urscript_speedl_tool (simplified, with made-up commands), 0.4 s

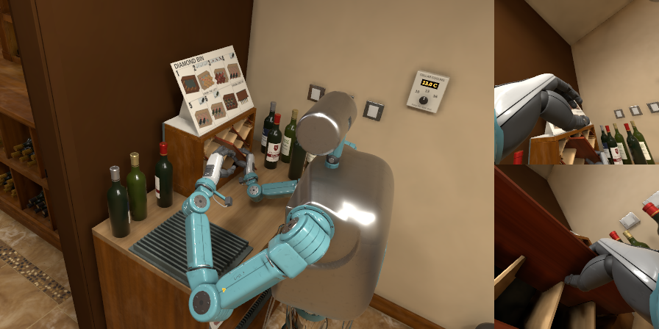R 24 874 1517, -79 -8 61, 51 -64 58, 4, tips 18 34 125, 26 51 125, 5 54 125. L 12 659 1086, 54 27 80, 21 87 -44, 29, tips 15 -25 125, 21 -69 126, 4 -69 125. Base. Camera 1053, 5 52 85, 100 -10 0

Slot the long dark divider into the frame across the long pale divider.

right: speedl(in_tool([0.000, 0.001, 0.003, 0.00, 0.00, 0.00]), a=5)
right: rq_move(255)
right: set_thumb([-0.002, -0.006, 0.003])
right: set_index([0.002, 0.004, 0.004])
right: set_middle([0.000, 0.000, 0.000])
left: speedl(in_tool([0.000, 0.000, 0.000, 0.00, 0.00, 0.00]), a=5)
left: rq_move(177)
left: set_thumb([0.000, 0.000, 0.000])
left: set_index([0.000, 0.000, 0.000])
left: set_middle([0.000, 0.000, 0.000])
set_base([0.000, 0.000, 0.000])
